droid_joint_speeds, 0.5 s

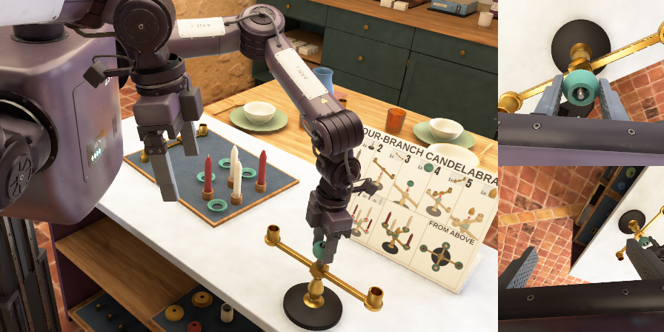R joints 169 40 -110 138 -67 53 -170, 298 -116 495, 20 0 -98, 0 100 0, 110. L joints 98 23 -118 81 -66 11 -7, 539 133 173, 0 0 -100, 41 -91 0, 42. Torso joints 835. Base. Camera 446 -691 866, -8 85 -52, 99 13 6

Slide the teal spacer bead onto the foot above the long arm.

[0.00, 0.00, 0.00, 0.00, 0.00, 0.00, 0.00, 0.00, -0.10, -0.03, -0.03, -0.07, 0.07, -0.05, -0.02, 0.70, 0.000, 0.000, 0.000, 0.000]
